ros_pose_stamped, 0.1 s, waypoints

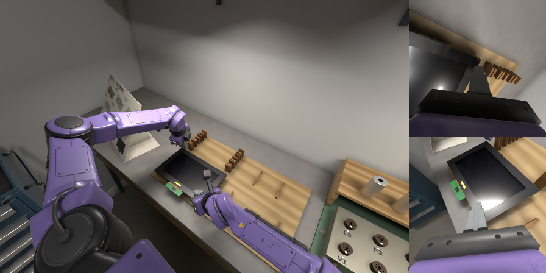R 369 324 79, 22 70 -68, 95 -30 0, 0. L 512 547 76, 24 9 -97, 90 34 26, 0. Base. Camera 112 56 701, 55 50 -67, 67 -74 0
right_pose: {position: {x: 0.3689, y: 0.3236, z: 0.0791}, orientation: {x: -0.740, y: -0.541, z: -0.323, w: 0.236}}
right_gripper: {position: 0.0000}
left_pose: {position: {x: 0.5119, y: 0.5466, z: 0.0759}, orientation: {x: 0.564, y: 0.815, z: 0.108, w: 0.076}}
left_gripper: {position: 0.0000}
base: {forward: 0.0000, left: 0.0000, turn_left: 0.000}

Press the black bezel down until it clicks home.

right_pose: {position: {x: 0.3647, y: 0.3092, z: 0.1262}, orientation: {x: -0.740, y: -0.542, z: -0.321, w: 0.234}}
left_pose: {position: {x: 0.5077, y: 0.5447, z: 0.1249}, orientation: {x: 0.565, y: 0.815, z: 0.105, w: 0.076}}
left_gripper: {position: 0.0003}
base: {forward: 0.0003, left: 0.0000, turn_left: 0.001}
